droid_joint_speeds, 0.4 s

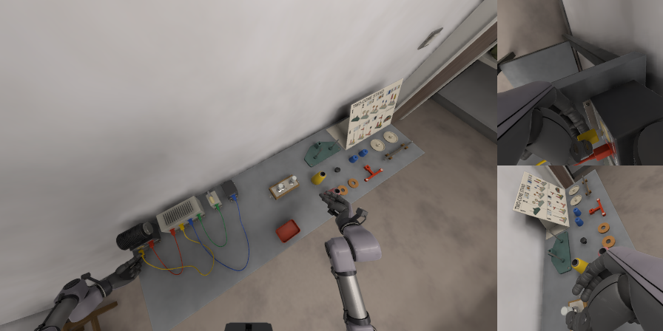R joints -30 15 133 0 -55 120, 391 -307 286, 73 53 -43, 28 -80 -53, 22, tips 15 28 124, 22 66 125, 5 65 125, -11 40 66, -27 38 59. L joints -30 46 51 140 -55 48, 164 511 48, 77 -63 -9, 5 -8 100, 6, tips 15 -35 124, 21 -57 124, 5 -56 125, -12 -43 56, -28 -40 51. Torso joints 628. Base. Head 0 65. Camera 221 0 938, 42 0 -91, 0 -100 0

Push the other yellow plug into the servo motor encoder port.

[0.01, -0.01, 0.00, 0.00, -0.01, -0.01, 0.77, 0.000, 0.000, 0.000, 0.000, 0.000, 0.000, 0.000, 0.000, 0.000, 0.000, 0.000, 0.000, 0.000, 0.000, 0.000, 0.08, 0.01, -0.05, -0.06, -0.04, 0.04, 1.00, 0.000, 0.000, 0.000, 0.000, 0.000, 0.000, 0.000, 0.000, 0.000, 0.000, 0.000, 0.000, 0.000, 0.000, 0.000, 0.000, 0.000, 0.000, 0.000, 0.00, 0.00]
